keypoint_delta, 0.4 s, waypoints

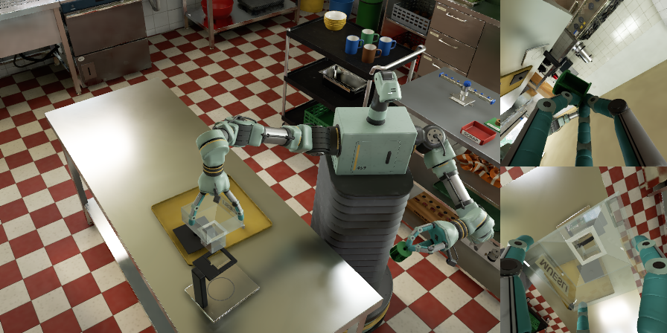R -106 1073 1007, -2 99 -12, -94 3 35, 142, tips 0 -86 143, 73 41 144, -77 42 143. L 489 1132 917, -94 9 -33, 30 -22 -93, 1, tips 0 7 146, 9 -7 146, -6 -2 146. Base. Camera 1453, 0 66 75, 100 0 0

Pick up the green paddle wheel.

R497500504496499500504500497t498522506i491492504m520478508 L497498503499502504502500495t500492496i490507494m511505494 B503504513
